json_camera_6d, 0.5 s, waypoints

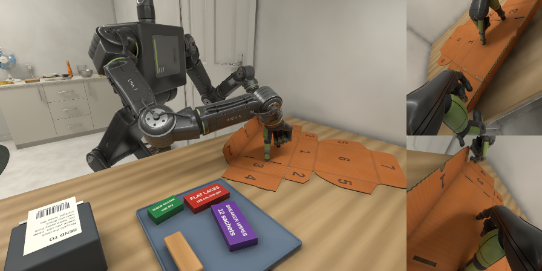R 240 52 751, 11 93 34, 56 -34 75, 76, tips 14 -17 121, 15 104 124, 6 44 74, -10 40 66, -21 39 60. L 243 -66 978, 2 93 38, -57 -30 77, 26, tips 16 -18 107, 17 -75 108, 6 -44 74, -10 -40 66, -22 -39 60. Base. Camera 349, -3 -93 -38
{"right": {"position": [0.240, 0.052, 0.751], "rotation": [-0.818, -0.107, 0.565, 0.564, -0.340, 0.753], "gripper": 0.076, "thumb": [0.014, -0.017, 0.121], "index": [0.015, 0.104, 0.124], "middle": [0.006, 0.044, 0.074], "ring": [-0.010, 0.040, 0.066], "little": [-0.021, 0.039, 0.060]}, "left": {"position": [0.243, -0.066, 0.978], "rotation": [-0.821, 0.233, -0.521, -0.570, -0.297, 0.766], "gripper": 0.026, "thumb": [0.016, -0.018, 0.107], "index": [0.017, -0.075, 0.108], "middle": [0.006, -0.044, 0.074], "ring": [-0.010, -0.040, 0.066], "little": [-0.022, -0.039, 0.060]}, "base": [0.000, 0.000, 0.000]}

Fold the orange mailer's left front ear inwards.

{"right": {"position": [0.236, 0.073, 0.757], "rotation": [-0.828, -0.116, 0.549, 0.553, -0.335, 0.763], "gripper": 0.061, "thumb": [0.012, -0.008, 0.123], "index": [0.018, 0.091, 0.127], "middle": [0.006, 0.044, 0.075], "ring": [-0.010, 0.040, 0.067], "little": [-0.021, 0.039, 0.059]}, "left": {"position": [0.288, -0.053, 0.932], "rotation": [-0.929, 0.162, -0.332, -0.368, -0.349, 0.862], "gripper": 0.026, "thumb": [0.016, -0.019, 0.107], "index": [0.017, -0.076, 0.108], "middle": [0.006, -0.044, 0.075], "ring": [-0.010, -0.040, 0.066], "little": [-0.021, -0.039, 0.059]}, "base": [0.000, 0.000, 0.000]}
